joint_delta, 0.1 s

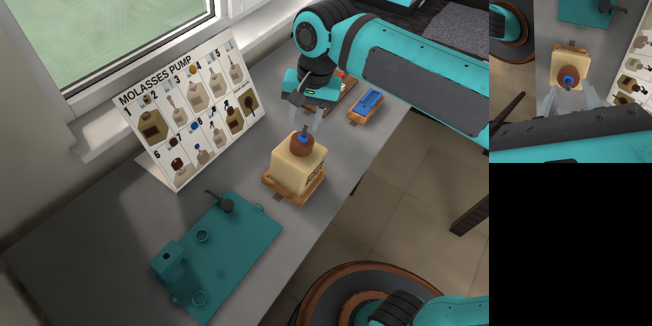R joints 1 -14 107 0 87 55, 512 -9 240, 0 0 -100, 83 56 0, 42. Camera 217 403 725, 47 -38 -79, -63 -78 0

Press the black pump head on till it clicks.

R443510491500500494500
